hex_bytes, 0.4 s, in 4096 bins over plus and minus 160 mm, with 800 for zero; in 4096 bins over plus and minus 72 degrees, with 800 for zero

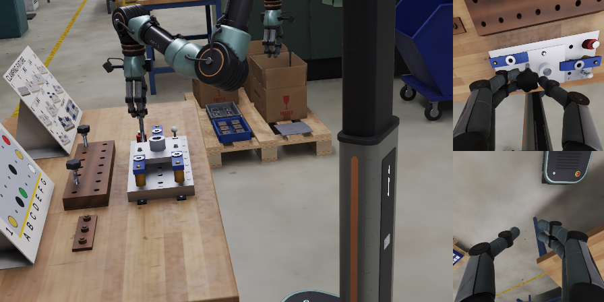R 134 529 2233, 0 100 -1, -47 0 -88, 28, tips 0 -23 145, 12 22 146, -12 22 146. L -261 519 1641, -1 100 -1, 12 1 99, 29, tips 0 25 145, 12 -22 146, -12 -22 146. Base. Camera 692, -2 37 93, 100 6 0

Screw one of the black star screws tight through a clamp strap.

800800800800800800C658008008008008008008008008004836C58598037F6633E23800800800800800800800800800800800800
